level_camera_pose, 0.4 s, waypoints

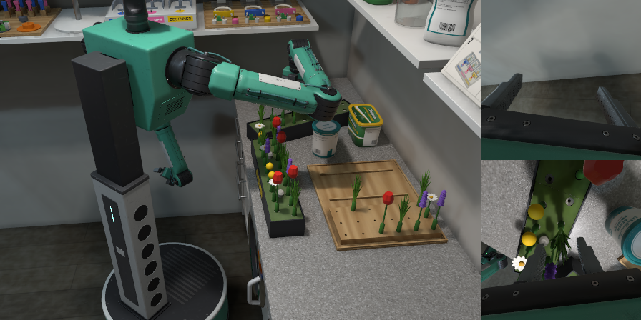R 213 846 1696, -1 100 -1, 82 0 -57, 46. L -396 1353 1864, -54 44 72, 75 64 16, 110. Base. Camera 1939, -1 56 83, 100 2 0
R553712674499600499582500443046 L401838716446544572575564516110 B500500500

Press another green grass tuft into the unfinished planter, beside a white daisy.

R558697667500600501580500441046
